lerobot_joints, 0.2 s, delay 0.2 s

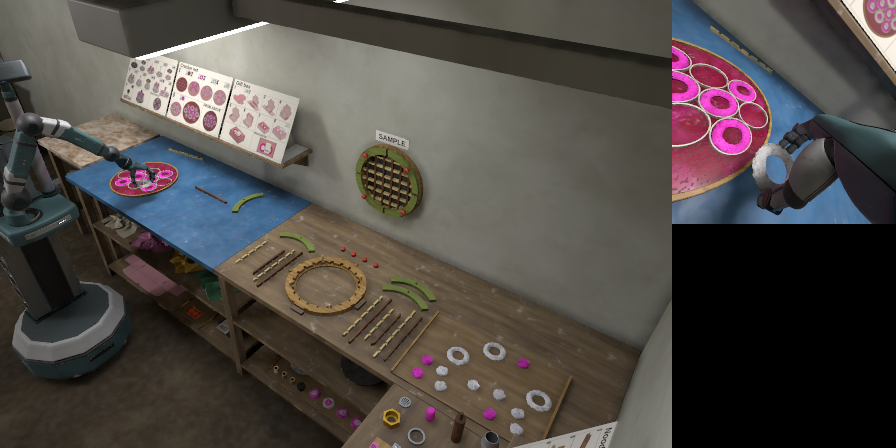R joints -77 22 115 7 0, 168 534 100, 0 0 -100, 23 97 0, 66, tips 15 5 124, 24 86 125, 6 87 125. Torso joints 514. Base. Camera 2277 -557 1393, -50 64 -59, 79 61 -1
{"j1.pos": -77.0, "j2.pos": 21.6, "j3.pos": 114.8, "j4.pos": 6.8, "j5.pos": 0.2, "grip.pos": 69, "thumb_x.pos": 14.7, "thumb_y.pos": 5.2, "thumb_z.pos": 124.3, "index_x.pos": 23.7, "index_y.pos": 86.2, "index_z.pos": 125.2, "middle_x.pos": 6.3, "middle_y.pos": 86.9, "middle_z.pos": 125.3, "t1.pos": 514.1, "forward.pos": 0.0, "left.pos": 0.0, "turn_left.pos": 0.0}

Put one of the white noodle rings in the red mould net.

{"j1.pos": -76.8, "j2.pos": 21.7, "j3.pos": 114.7, "j4.pos": 6.8, "j5.pos": 0.1, "grip.pos": 54, "thumb_x.pos": 15.1, "thumb_y.pos": 16.1, "thumb_z.pos": 124.3, "index_x.pos": 23.8, "index_y.pos": 79.5, "index_z.pos": 125.1, "middle_x.pos": 6.7, "middle_y.pos": 82.2, "middle_z.pos": 124.2, "t1.pos": 514.1, "forward.pos": -88.3, "left.pos": 0.1, "turn_left.pos": -0.1}
